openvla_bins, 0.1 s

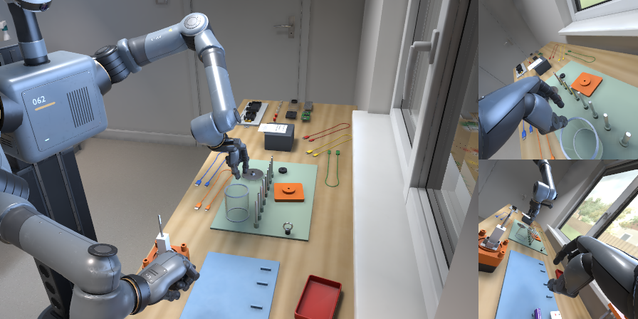R -116 252 818, 33 55 76, 54 -78 33, 18, tips 17 23 123, 26 70 125, 6 44 75, -13 40 67. L 2 38 1256, 17 88 44, -43 46 -77, 8, tips 17 -29 124, 25 -63 125, 6 -44 75, -13 -40 67. Base. Camera 797, -3 -87 -49

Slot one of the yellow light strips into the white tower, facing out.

128 128 128 128 128 128 47 128 128 128 128 128 128 128 128 128 128 128 128 139 121 142 131 113 123 20 128 128 128 128 128 128 128 128 128 128 128 128 128 128 128
